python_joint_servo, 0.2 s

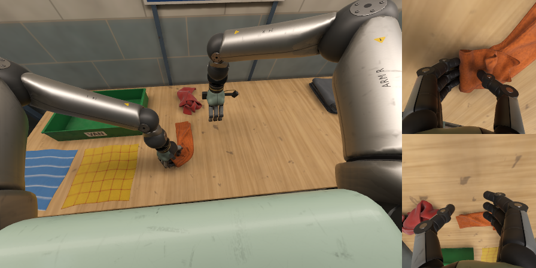R joints 107 19 -116 89 -70 16 -22, 569 -108 145, 0 -1 -100, -100 -2 0, 55, tips 0 -37 145, 23 36 147, 0 35 147, -23 36 147. L joints 98 28 -126 124 -53 -16 -55, 400 106 22, 9 -10 -99, 59 -80 13, 32, tips 0 24 144, 23 -25 147, 0 -25 147, -23 -25 147. Torso joints 737. Base. Head -5 57. Camera 125 -6 650, 54 -5 -84, -9 -100 0
right.servo_j([1.874, 0.334, -2.033, 1.557, -1.221, 0.282, -0.382])
right.gripper.move(0.055)
right.move_thumb(0.000, -0.037, 0.145)
right.move_index(0.023, 0.036, 0.147)
right.move_middle(0.000, 0.035, 0.147)
right.move_ring(-0.023, 0.036, 0.147)
left.servo_j([1.714, 0.491, -2.201, 2.157, -0.921, -0.281, -0.953])
left.gripper.move(0.032)
left.move_thumb(0.000, 0.024, 0.144)
left.move_index(0.023, -0.025, 0.147)
left.move_middle(0.000, -0.025, 0.147)
left.move_ring(-0.023, -0.025, 0.147)
torso.move(0.737)
base.move(0.000, 0.000, 0.000)
head.move(-0.087, 0.994)

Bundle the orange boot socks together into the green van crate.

right.servo_j([1.874, 0.333, -2.033, 1.555, -1.221, 0.284, -0.383])
right.move_thumb(0.000, -0.038, 0.145)
right.move_ring(-0.023, 0.035, 0.147)
left.servo_j([1.708, 0.494, -2.199, 2.147, -0.911, -0.277, -0.966])
left.gripper.move(0.025)
left.move_thumb(0.000, 0.021, 0.145)
left.move_index(0.023, -0.020, 0.147)
left.move_middle(0.000, -0.020, 0.147)
left.move_ring(-0.023, -0.020, 0.147)
head.move(-0.085, 0.994)
